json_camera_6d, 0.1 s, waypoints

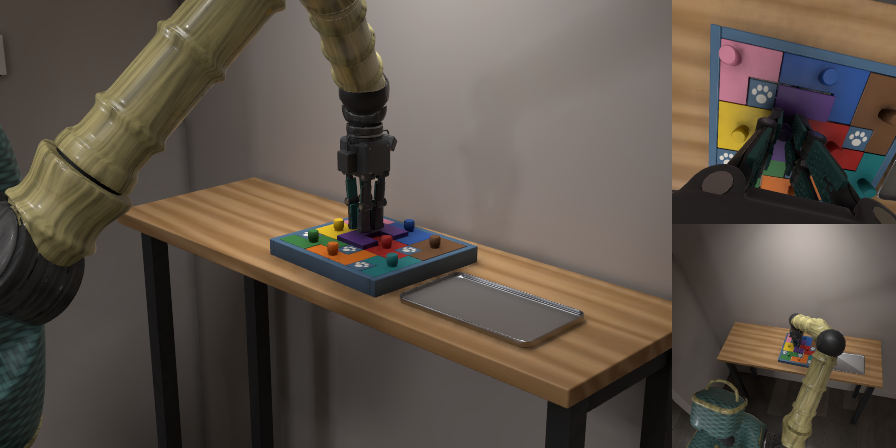R 53 -9 1755, 2 95 31, 57 24 -78, 15. Base. Camera 597, -1 -95 -31
{"arm": {"position": [0.053, -0.009, 1.755], "rotation": [0.819, -0.195, 0.539, 0.573, 0.244, -0.782], "gripper": 0.015}, "base": [0.000, 0.000, 0.000]}

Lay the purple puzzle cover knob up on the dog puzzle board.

{"arm": {"position": [0.054, 0.000, 1.758], "rotation": [0.814, -0.198, 0.546, 0.580, 0.242, -0.778], "gripper": 0.011}, "base": [0.000, 0.000, 0.000]}
